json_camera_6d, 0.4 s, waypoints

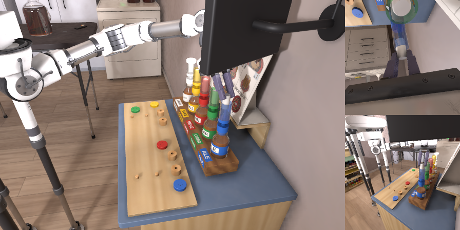R 158 -59 693, 26 96 -7, 91 -22 35, 20. Base. Camera 606, 1 -83 -56
{"arm": {"position": [0.158, -0.059, 0.693], "rotation": [-0.323, 0.152, 0.934, 0.910, -0.220, 0.350], "gripper": 0.020}, "base": [0.000, 0.000, 0.000]}

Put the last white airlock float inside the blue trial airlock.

{"arm": {"position": [0.158, -0.050, 0.698], "rotation": [-0.321, 0.148, 0.936, 0.910, -0.224, 0.348], "gripper": 0.031}, "base": [0.000, 0.000, 0.000]}
